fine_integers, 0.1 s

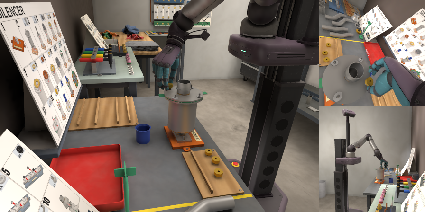R 458 153 200, -1 -1 -100, 67 74 -1, 35, tips 6 18 124, 24 68 125, 6 68 125, -10 40 66, -21 39 60. Base. Camera 599 895 469, -13 -90 -42, -99 14 2
45831,15317,19984,-11300,-29280,116,3471,626,1818,12428,2353,6817,12528,637,6762,12521,-969,4025,6599,-2132,3894,5980,0,0,0

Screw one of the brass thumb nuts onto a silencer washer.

43069,13434,19946,-11298,-29266,40,2795,1579,2535,12474,2392,6867,12589,710,6829,12513,-974,4064,6568,-2112,3895,5993,-19,13,12
